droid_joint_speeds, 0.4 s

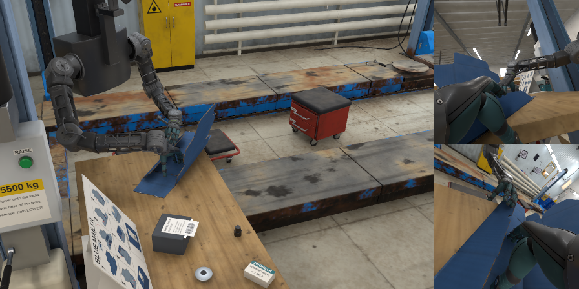R joints 45 31 -48 79 85 -79 -74, 551 -124 836, 7 3 -100, -22 98 1, 96, tips 16 -7 124, 21 106 124, 4 105 125, -12 107 122. L joints -14 25 -24 112 104 -25 -64, 407 10 842, 24 -78 -57, -63 32 -71, 96, tips 15 12 123, 21 -104 125, 4 -106 125, -13 -109 121. Torso joints 336. Base. Camera 1614 -1296 1879, -49 71 -51, 82 57 1

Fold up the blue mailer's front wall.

[0.00, 0.00, 0.00, 0.00, 0.00, 0.00, 0.00, 0.01, 0.000, 0.000, 0.000, 0.000, 0.000, 0.000, 0.001, 0.005, -0.003, 0.000, 0.000, 0.000, 0.00, 0.00, 0.00, 0.00, 0.00, 0.00, 0.00, 0.00, 0.000, 0.000, 0.000, 0.000, 0.000, 0.000, 0.000, 0.000, 0.000, 0.002, 0.008, 0.002, 0.000, 0.000, 0.000, 0.000]
